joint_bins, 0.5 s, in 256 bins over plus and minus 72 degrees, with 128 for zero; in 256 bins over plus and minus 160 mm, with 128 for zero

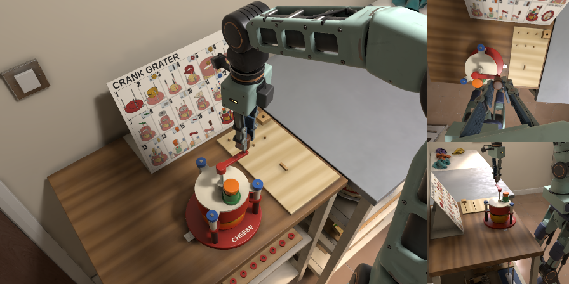R joints 63 14 61 105 -14 68 -17, 442 -73 278, 0 0 -100, 34 -94 1, 24. Torso joints 396. Base. Camera 48 268 889, 54 -35 -77, -59 -81 -5

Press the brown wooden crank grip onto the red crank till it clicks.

128 127 128 128 129 128 128 28 128 128 128 128
